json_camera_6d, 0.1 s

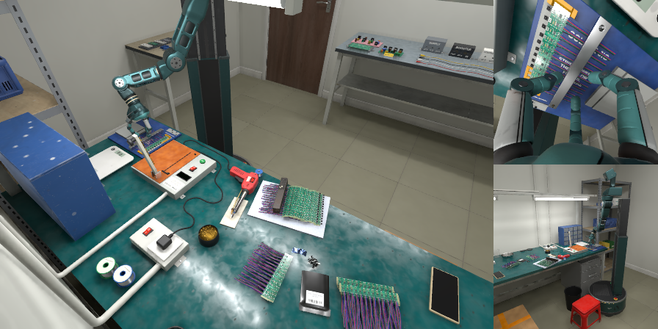R -511 -160 1317, 0 75 66, -81 -39 44, 47, tips 0 -32 153, 28 16 152, -27 16 152. Base. Camera 1560, 0 -75 -66
{"arm": {"position": [-0.511, -0.160, 1.317], "rotation": [-0.591, 0.530, -0.608, -0.807, -0.392, 0.442], "gripper": 0.047, "thumb": [0.000, -0.032, 0.153], "index": [0.028, 0.016, 0.152], "middle": [-0.027, 0.016, 0.152]}, "base": [0.000, 0.000, 0.000]}

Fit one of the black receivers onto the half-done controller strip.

{"arm": {"position": [-0.511, -0.177, 1.302], "rotation": [-0.591, 0.532, -0.606, -0.806, -0.392, 0.443], "gripper": 0.048, "thumb": [0.000, -0.033, 0.153], "index": [0.028, 0.016, 0.152], "middle": [-0.028, 0.016, 0.152]}, "base": [0.000, 0.000, 0.000]}
